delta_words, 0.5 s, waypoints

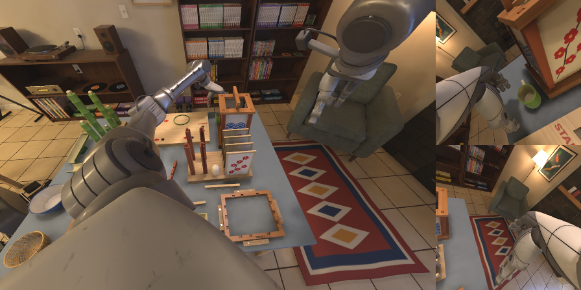R 270 230 330, 0 100 0, 70 0 71, 104, tips 9 -10 133, 25 112 135, 7 113 135, -11 113 131. L -4 499 754, 0 100 1, -100 0 -9, 79, tips 11 -3 134, 25 -98 136, 6 -98 135, -11 -99 131. Base. Head 44 48. Camera 608, 0 75 66, 100 0 0

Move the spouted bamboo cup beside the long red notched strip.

R right 0 tipaway 0 L right 16 up 1 near 41 tipaway 0 close 1i500500500m500500500r500500500 B500500500
